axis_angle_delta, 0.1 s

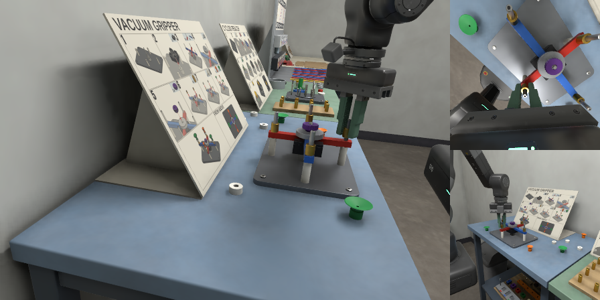R 374 69 83, 0 0 -100, 84 -54 0, 14. Camera 426 703 257, 27 -89 -36, -95 -31 5

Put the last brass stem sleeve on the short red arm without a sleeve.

position: 0.0 0.0 -0.6; rotation: 0.89 -0.39 -0.24 0.1; gripper: 0.9
